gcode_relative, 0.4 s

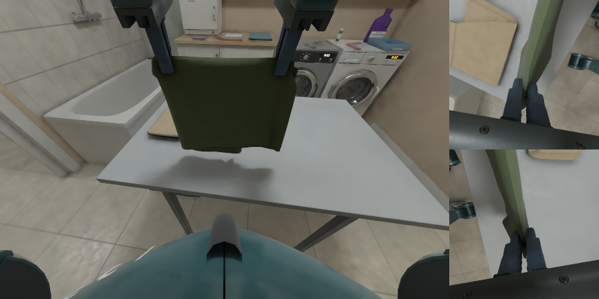R 425 -106 1108, 22 0 -98, 98 1 22, 8. L 430 110 1110, 21 0 -98, -98 0 -21, 8. Base. Head 0 45. Camera 111 0 1195, 71 0 -71, 0 -100 0

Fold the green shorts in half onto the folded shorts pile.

T1 G91 G1 X0.0 Y0.0 Z0.0 A0.0 B0.0 C0.0 S7.1
T2 G91 G1 X0.0 Y0.0 Z0.0 A0.0 B0.0 C0.0 S4.6
M100 (base) 10.1 66.8 -2.3
